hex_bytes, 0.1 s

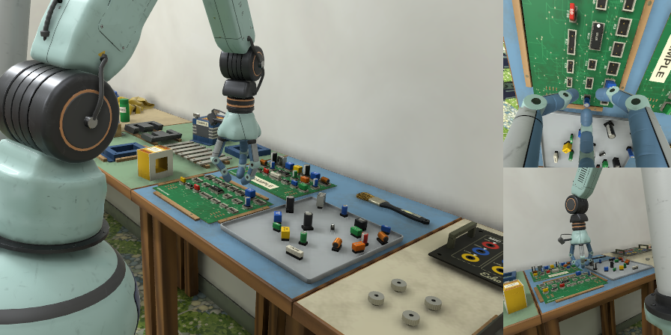R -20 340 964, -1 100 0, 96 1 28, 29, tips 0 -22 146, 20 11 146, -20 10 147. Base. Camera 411, 1 31 95, 100 -3 0

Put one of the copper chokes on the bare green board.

73A8D77FD7F78088F6CE180080D800800800800800800800800800800
